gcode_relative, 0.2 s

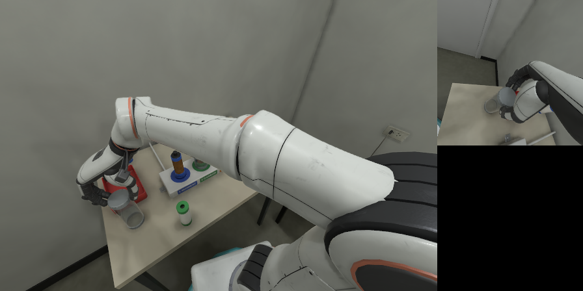R 362 350 160, -1 0 -100, 19 98 0, 60, tips 21 26 177, 34 108 178, 9 106 178, -14 61 80, -31 59 72. Camera 21 134 609, 72 -21 -67, -28 -96 0

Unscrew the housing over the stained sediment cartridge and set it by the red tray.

G91 G1 X0.4 Y-0.1 Z0.2 A0.0 B0.0 C0.0 S73.8
M100 (thumb) 0.0 -3.4 0.0
M100 (index) 0.0 3.6 0.0
M100 (middle) 0.0 3.3 0.0
M100 (ring) 0.1 -0.5 4.0
M100 (little) 0.6 -2.1 5.3
